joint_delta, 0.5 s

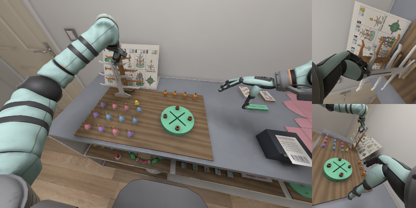R joints 52 82 -29 109 135 -67 7, 472 -223 232, -6 32 -94, 64 74 21, 81, tips 13 -10 103, 20 89 104, 6 90 105. L joints 80 55 -42 80 82 -117 58, 637 324 256, -4 46 -89, -100 2 5, 1, tips 13 -33 104, 20 -46 105, 5 -47 105. Torso joints 243. Base. Head 10 41. Camera 143 14 517, 66 13 -74, 16 -99 -2

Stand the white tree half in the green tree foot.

Rt500500500m499500500 L517498503488511487496499t502485494i498508497m499507497 B500500500
